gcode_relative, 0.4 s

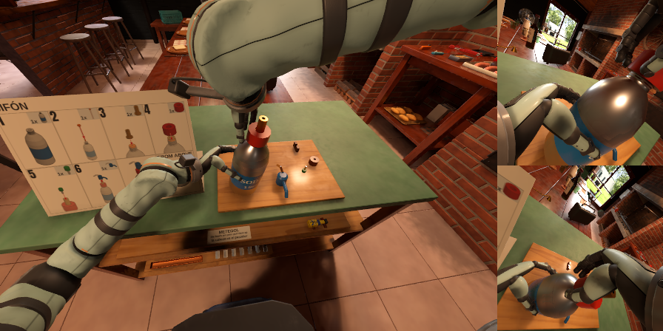R 496 -54 234, 0 1 -100, 90 -44 -1, 31, tips 13 17 105, 20 60 105, 5 61 105. L 506 -47 123, -17 -94 -30, -99 16 5, 77, tips 4 10 102, 20 -78 107, 4 -80 106. Base. Camera 205 -12 464, 64 -12 -76, -14 -99 4

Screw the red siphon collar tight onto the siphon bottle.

T1 G91 G1 X0.1 Y0.0 Z-0.7 A-0.3 B0.1 C-3.5 S30.6
T2 G91 G1 X-0.2 Y0.3 Z-0.2 A0.2 B0.0 C0.2 S61.9
